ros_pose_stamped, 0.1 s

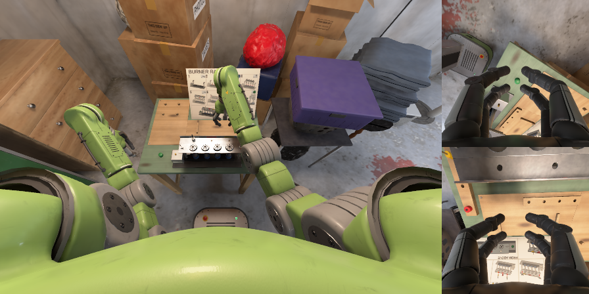R 571 -19 172, -1 0 -100, 0 100 0, 34, tips 18 -25 146, 18 25 146, -18 25 147, -18 -25 147. L 400 430 162, 0 0 -100, 86 50 0, 18, tips 19 17 146, 18 -17 146, -18 -17 147, -18 17 146. Base. Head 0 62. Camera 98 2 785, 47 0 -88, 0 -100 0
right_pose: {position: {x: 0.5714, y: -0.0194, z: 0.1723}, orientation: {x: -0.002, y: -1.000, z: 0.000, w: 0.003}}
right_gripper: {position: 0.0337}
right_thumb: {thumb_x: 0.0182, thumb_y: -0.0247, thumb_z: 0.1461}
right_index: {index_x: 0.0184, index_y: 0.0249, index_z: 0.1461}
right_middle: {middle_x: -0.0184, middle_y: 0.0251, middle_z: 0.1468}
right_ring: {ring_x: -0.0184, ring_y: -0.0246, ring_z: 0.1467}
left_pose: {position: {x: 0.3998, y: 0.4301, z: 0.1620}, orientation: {x: 0.498, y: 0.867, z: -0.001, w: 0.003}}
left_gripper: {position: 0.0178}
left_thumb: {thumb_x: 0.0187, thumb_y: 0.0171, thumb_z: 0.1462}
left_index: {index_x: 0.0184, index_y: -0.0166, index_z: 0.1463}
left_middle: {middle_x: -0.0184, middle_y: -0.0167, middle_z: 0.1468}
left_ring: {ring_x: -0.0184, ring_y: 0.0169, ring_z: 0.1463}
base: {forward: 0.0000, left: 0.0000, turn_left: 0.000}
head: {pan: -0.002, tilt: 1.083}

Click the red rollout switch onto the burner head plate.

right_pose: {position: {x: 0.5800, y: -0.0645, z: 0.1446}, orientation: {x: -0.002, y: -1.000, z: 0.002, w: 0.000}}
right_gripper: {position: 0.0339}
right_thumb: {thumb_x: 0.0182, thumb_y: -0.0250, thumb_z: 0.1458}
right_index: {index_x: 0.0184, index_y: 0.0257, index_z: 0.1458}
right_middle: {middle_x: -0.0184, middle_y: 0.0250, middle_z: 0.1469}
right_ring: {ring_x: -0.0184, ring_y: -0.0249, ring_z: 0.1468}
left_pose: {position: {x: 0.3999, y: 0.4299, z: 0.1619}, orientation: {x: 0.499, y: 0.867, z: -0.001, w: 0.003}}
left_gripper: {position: 0.0181}
left_thumb: {thumb_x: 0.0187, thumb_y: 0.0163, thumb_z: 0.1462}
left_index: {index_x: 0.0184, index_y: -0.0168, index_z: 0.1463}
left_middle: {middle_x: -0.0184, middle_y: -0.0167, middle_z: 0.1469}
left_ring: {ring_x: -0.0184, ring_y: 0.0170, ring_z: 0.1462}
base: {forward: -0.0002, left: -0.0001, turn_left: 0.000}
